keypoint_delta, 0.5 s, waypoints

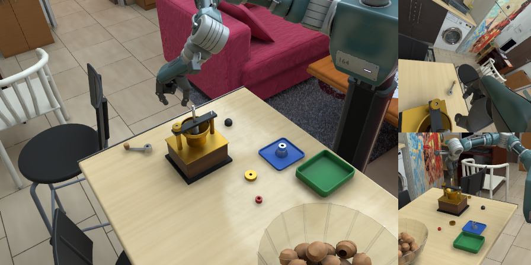R -107 582 771, 0 100 1, -98 0 19, 22, tips 15 21 124, 15 72 125, 6 44 74, -10 40 66, -21 39 60. Camera 796, -5 67 74, 100 7 0

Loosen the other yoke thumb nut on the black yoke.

R506512449499501492503501506t500500500i500500501m500500501r500500501l501500500
